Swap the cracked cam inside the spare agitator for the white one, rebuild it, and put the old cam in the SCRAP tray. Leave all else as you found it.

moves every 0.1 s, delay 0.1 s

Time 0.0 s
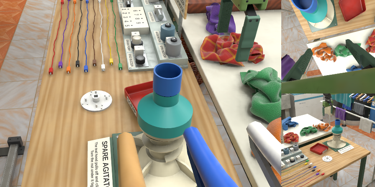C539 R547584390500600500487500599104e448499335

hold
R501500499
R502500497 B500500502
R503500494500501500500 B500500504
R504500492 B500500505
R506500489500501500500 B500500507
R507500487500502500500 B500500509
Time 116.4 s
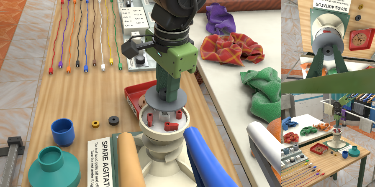C539 R514612379500600500450500587027e430484332

R500504500
R500504500
hold
hold
R500500500
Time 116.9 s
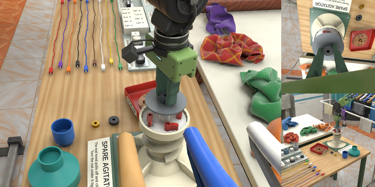C539 R514614379500600500450500587027e431485333

hold
R500501500
R500507500
R500514500
R500517500
R500515500
R500512500
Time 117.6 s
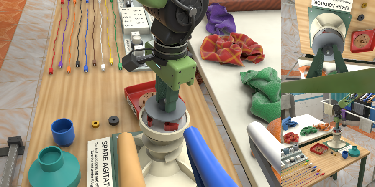C539 R514619379500600500450500587027e433486334

R500510500
hold
hold
hold
R500500500500500500512
hold
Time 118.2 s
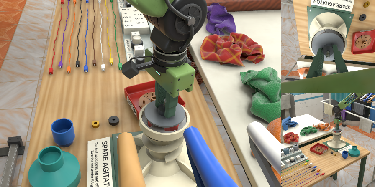C539 R514623379500600500450500587027e435488335

hold
hold
R500498500
R500489500
R499478501
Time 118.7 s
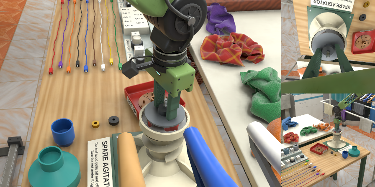C539 R514622379500600500450500587039e434487334

R496466503
R490464507500500500496
R475481519
R460506530
R456526534
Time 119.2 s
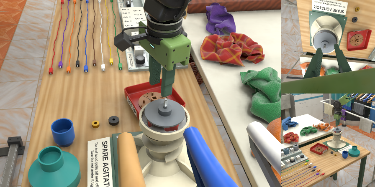C539 R507609384500600500450500587035e424481335

R458534530
R463542528
R465547526500500500497
R467549524
R468549524
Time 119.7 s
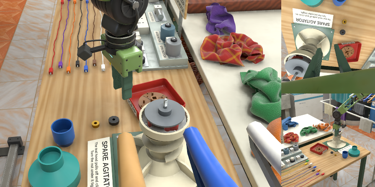C539 R486630400500600500450500587033e422487350

R468549524
R469548523
R471547520
R476544518
R486536511
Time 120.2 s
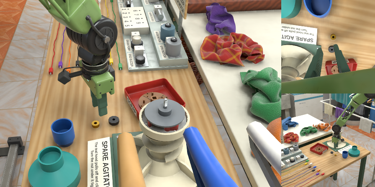C539 R471653411500600500450500587032e424496364

R495526504
R500513499
R500504500
hold
R500500500
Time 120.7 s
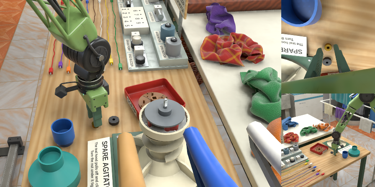C539 R468665414500600500450500587032e427502372

R500501500
R500505500
R500510500
R500511500
R500509500
